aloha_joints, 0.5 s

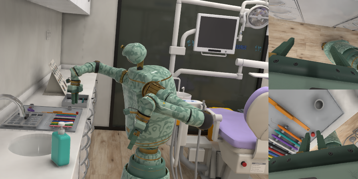R joints 117 62 -102 118 130 -107 137, 454 -289 87, -1 0 -100, -75 -66 1, 20. L joints -54 56 79 139 121 -103 28, 304 445 82, 32 -11 -94, -34 -94 0, 110. Torso joints 231. Base. Camera 784 1687 600, -35 -92 -19, -94 34 9
[-0.937, 0.971, 1.374, 2.427, 2.118, -1.803, 0.490, 1.00, 2.048, 1.089, -1.788, 2.053, 2.277, -1.859, 2.385, 0.18, 0.231, 0.000, 0.000, 0.000]

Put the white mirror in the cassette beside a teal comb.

[-0.936, 0.970, 1.373, 2.426, 2.118, -1.802, 0.489, 1.00, 1.973, 0.744, -1.714, 1.878, 2.270, -1.829, 2.161, 0.18, 0.231, 0.000, 0.000, 0.000]
